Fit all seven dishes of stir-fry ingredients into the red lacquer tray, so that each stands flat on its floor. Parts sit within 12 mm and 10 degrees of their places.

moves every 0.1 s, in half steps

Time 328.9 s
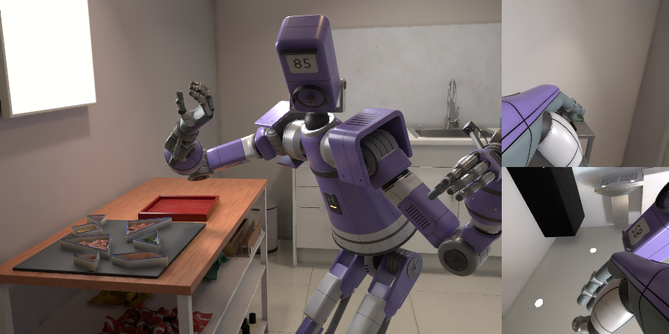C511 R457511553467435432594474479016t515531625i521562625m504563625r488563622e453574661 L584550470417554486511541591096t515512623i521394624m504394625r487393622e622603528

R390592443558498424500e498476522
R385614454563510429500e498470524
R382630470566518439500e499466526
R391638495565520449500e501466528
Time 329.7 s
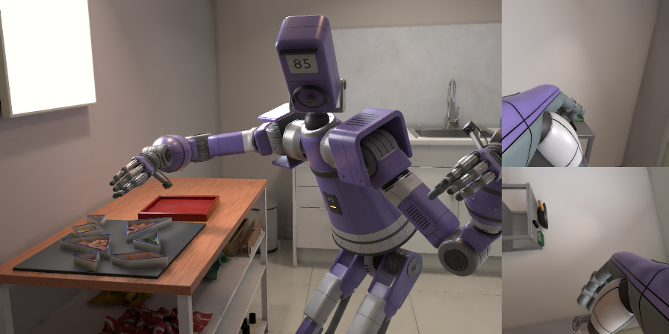C511 R414572554441550437545456422016t515531625i521562625m504563625r488563622e453560673 L584550470417554486511541591096t515512623i521394624m504394625r487393622e622603528

R471598571544506457500e506474521
R483582572536504460500e508476523
R493566571530502463500e508480521
R502550562525500465500e508482519
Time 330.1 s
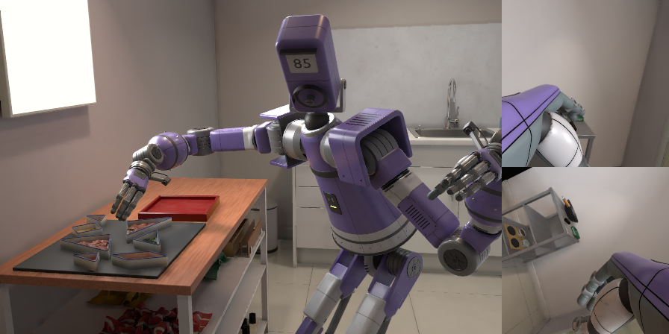C511 R412590571459580456531466411016t515531625i521562625m504563625r488563622e455556678 L584550470417554486511541591096t515512623i521394624m504394625r487393622e622603528

R508538556519498470500e508484517
R509528549515498472500e508486515
R510520541512498477500e505492510
R509514533508498481500e505494510
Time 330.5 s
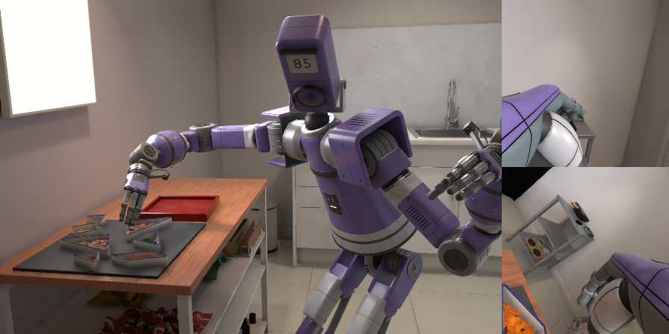C511 R415596581476590464527470408016t515531625i521562625m504563625r488563622e457553681 L584550470417554486511541591096t515512623i521394624m504394625r487393622e622603528

R509510525507498485500
R506506517505500489500
R503502508501500494500
hold
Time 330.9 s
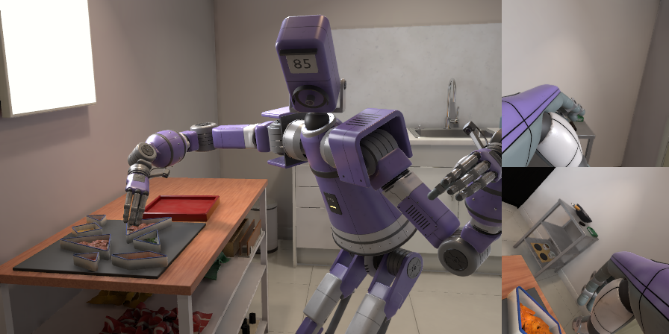C511 R416597584483592466525470408016t515531625i521562625m504563625r488563622e457553682 L584550470417554486511541591096t515512623i521394624m504394625r487393622e622603528

R500500500
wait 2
R500518502
R501538506
R501550508502500500500
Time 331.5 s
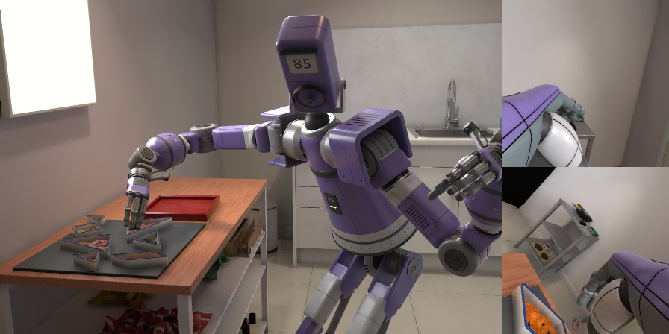C511 R416601585483592466525470408016t515531625i521562625m504563625r488563622e458554682 L584550470417554486511541591096t515512623i521394624m504394625r487393622e622603528

R501554508
R501548506
R500538504e500506498
R502520502
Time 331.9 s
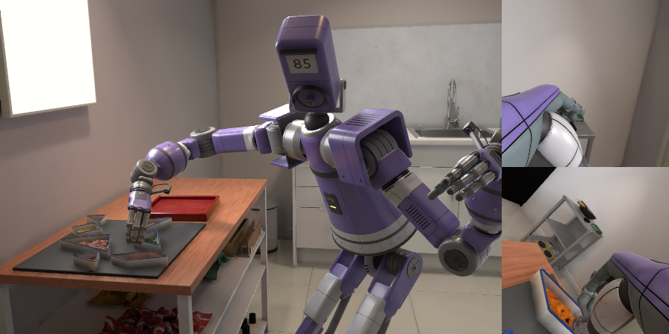C511 R416611586483593466525471408016t515531625i521562625m504563625r488563622e458557682 L584550470417554486511541591096t515512623i521394624m504394625r487393622e622603528

hold
R500502500
hold
R500502500
R500514500
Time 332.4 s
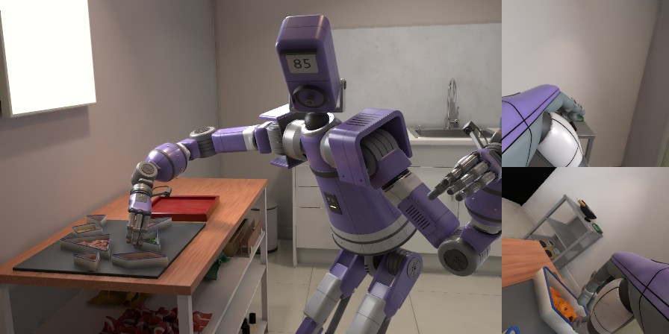C511 R416613587483593466525471408016t515531625i521562625m504563625r488563622e458557682 L584550470417554486511541591096t515512623i521394624m504394625r487393622e622603528

R500526500500502500500
R500530500
R500526500t500504500i500497500m500497500r500497500
R500524500t500506500i500495500m500495500r500495500
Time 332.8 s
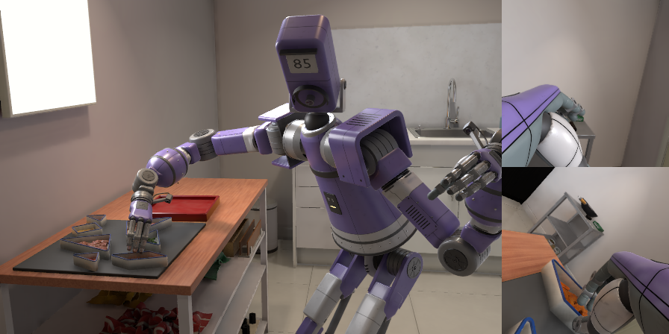C511 R417619587483593467524471407014t515532625i521562625m504562625r488562622e458560681 L584550470417554486511541591096t515512623i521394624m504394625r487393622e622603528

R500518500t500506500i500495500m500495500r500494500
R500512500t500506500i500494500m500495500r500494500
Rt500505500i500494500m500495500r500494500
Ri500494500m500495500r500495500
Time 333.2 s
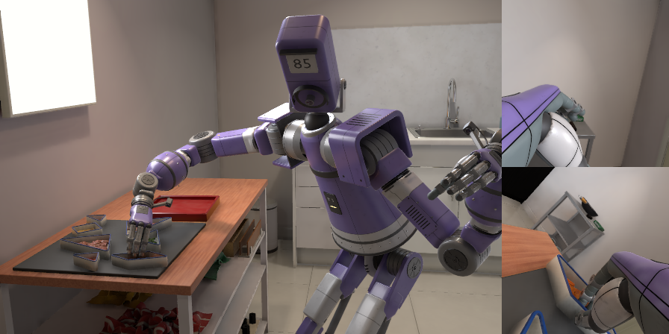C511 R416621586483593466524471407002t515538625i521555626m504556626r487555622e457561681 L584550470417554486511541591096t515512623i521394624m504394625r487393622e622603528

Rt500504499i500498499m500499499r500498499
Rt502517494i499492496m500497498r500497498
Rt504530486i499485492m500494496r501495498
Rt505536481i498480490m501490495r501495498
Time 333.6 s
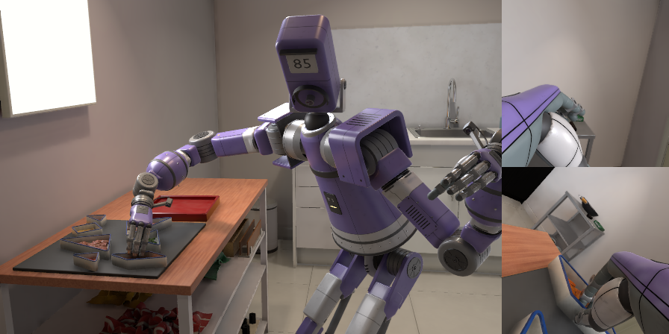C511 R416621587483593467524471407000t515540625i522555626m504555625r487554622e457561681 L584550470417554486511541591096t515512623i521394624m504394625r487393622e622603528

Ri498479490
R500498500r501495498
R500484500i497478490
R500468500t503533482i499477489
